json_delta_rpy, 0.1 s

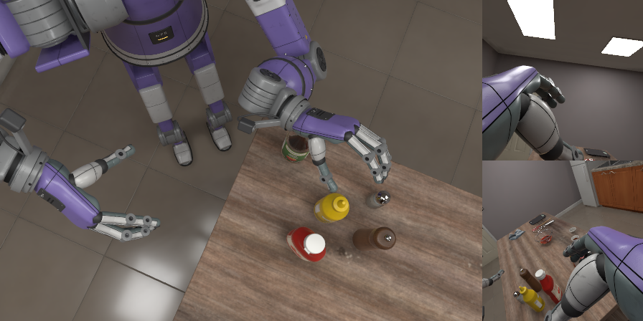R 407 -117 421, 0 82 -57, 100 -4 -5, 96, tips 15 -12 123, 21 106 124, 4 106 125, -13 107 122. L 513 208 363, 94 11 -32, -17 -67 -72, 73, tips 15 -3 124, 21 -91 126, 4 -92 125, -12 -92 122. Camera 547 -8 1042, -19 8 -98, 37 93 0

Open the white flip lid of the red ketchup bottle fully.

{"right": {"position": {"x": 12.5, "y": 9.1, "z": -16.8}, "rotation": {"roll": 0.5, "pitch": 0.1, "yaw": -0.7}}, "left": {"position": {"x": -0.7, "y": -6.1, "z": -4.0}, "rotation": {"roll": 0.7, "pitch": -0.2, "yaw": 0.9}, "grip": 0.74, "thumb": {"thumb_x": 0.0, "thumb_y": 2.0, "thumb_z": -0.1}, "middle": {"middle_x": 0.0, "middle_y": 1.0, "middle_z": 0.0}}}
